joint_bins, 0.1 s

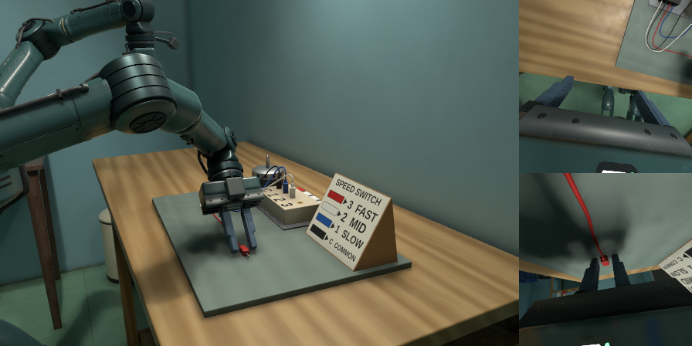R joints 109 9 -126 78 -83 99 -30, 510 -180 28, -1 -65 -76, 100 -1 0, 24. L joints 147 45 -123 94 128 -99 41, 420 254 256, 0 0 -100, 0 -100 0, 110. Torso joints 242. Base. Camera 284 -840 354, 35 90 -27, 93 -38 -3

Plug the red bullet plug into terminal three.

128 128 128 128 128 128 128 0 128 128 128 128 128 128 128 255 128 128 128 128
